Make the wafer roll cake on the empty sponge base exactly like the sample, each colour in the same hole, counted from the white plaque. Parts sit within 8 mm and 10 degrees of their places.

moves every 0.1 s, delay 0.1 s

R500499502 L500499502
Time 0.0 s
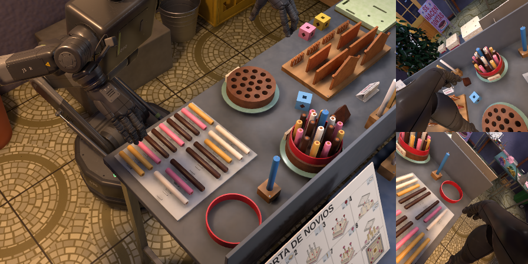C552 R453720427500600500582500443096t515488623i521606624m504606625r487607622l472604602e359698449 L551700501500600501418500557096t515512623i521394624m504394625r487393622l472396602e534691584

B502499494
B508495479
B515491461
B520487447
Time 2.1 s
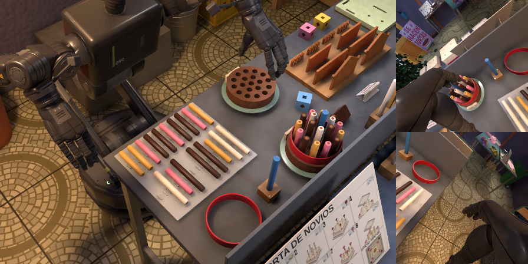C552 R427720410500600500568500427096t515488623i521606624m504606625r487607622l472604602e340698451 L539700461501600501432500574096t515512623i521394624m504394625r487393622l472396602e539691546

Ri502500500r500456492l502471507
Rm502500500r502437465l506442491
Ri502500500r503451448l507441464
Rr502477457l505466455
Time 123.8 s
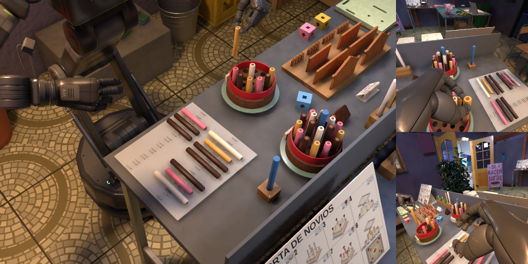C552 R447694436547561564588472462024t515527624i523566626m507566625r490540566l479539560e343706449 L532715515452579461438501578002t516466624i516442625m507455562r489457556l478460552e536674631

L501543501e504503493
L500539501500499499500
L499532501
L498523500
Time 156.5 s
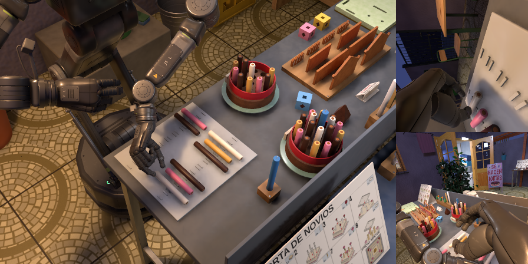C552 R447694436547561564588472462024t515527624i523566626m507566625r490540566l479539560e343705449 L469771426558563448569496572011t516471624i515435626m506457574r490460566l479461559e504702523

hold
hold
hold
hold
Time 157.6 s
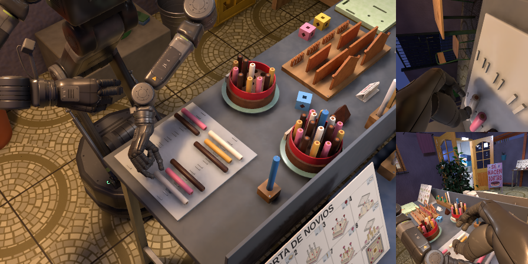C552 R447694436547561564588472462024t515527624i523566626m507566625r490540566l479539560e343705449 L469772425558563448570495571011t516471624i515435626m506457574r490460566l479461559e502704522

L500507502e497511503
L500511502500501500500e496516505
L501511502e496516506
hold
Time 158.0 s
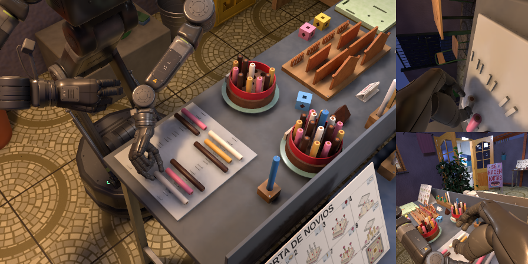C552 R447694436547561564588472462024t515527624i523566626m507566625r490540566l479539560e343706449 L469775425557563447571494570011t516471624i515435626m506457574r490460566l479461559e502707523

L500502501
hold
hold
hold
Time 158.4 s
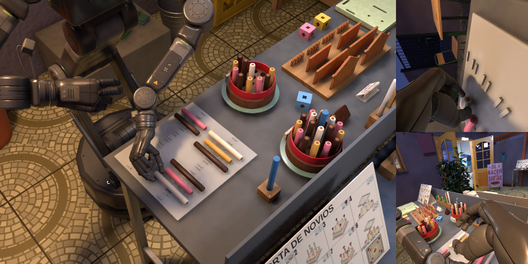C552 R447694436547561564588472462024t515527624i523566626m507566625r490540566l479539560e343705449 L469777425557563447571494570011t516472624i515435626m506457574r490460566l479461559e501709524

hold
L500499502t499496500i500506500
L500500501e498505502
Li501506500
Li501506500
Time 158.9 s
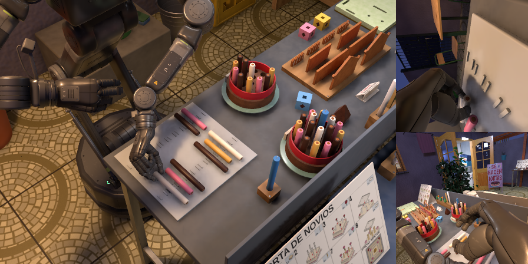C552 R447694436547561564588472462024t515527624i523566626m507566625r490540566l479539560e343705449 L469777425557563447571495570006t515469624i515439626m506457574r490460566l479461559e501710525

Lt501497499i500505498
Lt502493498i501508497m500500498r500500498l500499499
Lt502488497i502511496m500500497r500500497l500500497
Ll501500497
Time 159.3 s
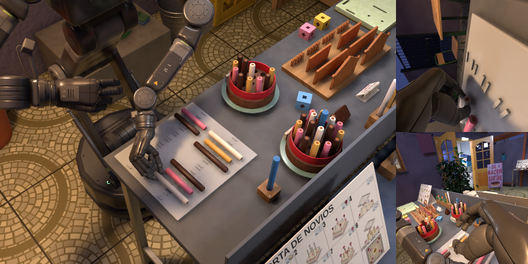C552 R447694436547561564588472462024t515527624i523566626m507566625r490540566l479539560e343705449 L469777425557563447571494570005t515469624i516442625m506456573r490460565l479461559e501710525

Lm500500497r500500497l501500497
L500498502m500500497r500500497l501499497
L500491502i501510496m500500497e503501502
L501483502500500501500m500500497r500500497l500500498e507502505
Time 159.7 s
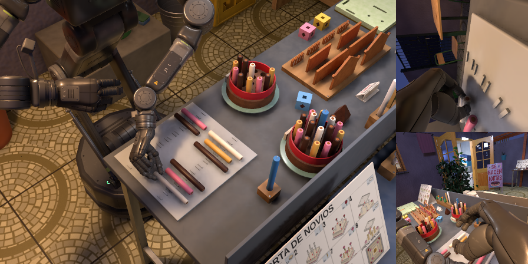C552 R447694436547561564588472462024t515527624i523566626m507566625r490540566l479539560e343705449 L469777426557563447571494570003t515467624i516442625m506456570r490460562l479460555e501710525

L505476506500498503500t501490497m500500497r500500497l500500498e513503510
L510473513500496506500e519504516
L517470521500493510500m500500497r500499497l500499498e527505523
L522467527500490514500e533501527
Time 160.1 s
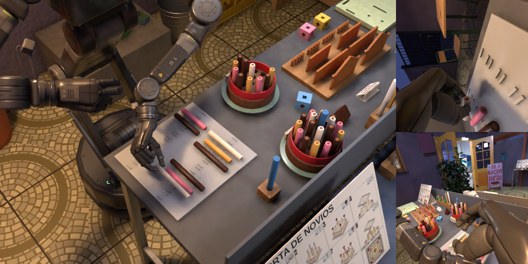C552 R447694436547561564588472462024t515527624i523566626m507566625r490540566l479539560e343705449 L471768428555566449569498572002t515467624i516443625m506456566r491460559l479460552e506711529

L527464532500488517500e536496530
L529461535500487519500m500499498r499499499l500499499e537492533
L531460537500486520500e536491536
L532461538501485520500
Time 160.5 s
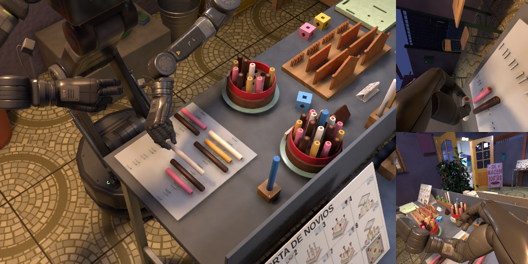C552 R447694436547561564588472462024t515527624i523566626m507566625r490540566l479539560e343705449 L479757439548576456558510581003t515467624i516443625m506456564r490459557l479459551e520711540

L532462538501485521500m500500499r500498499
L532463538501485521500
L532463538501485521500
L533463539501485521500
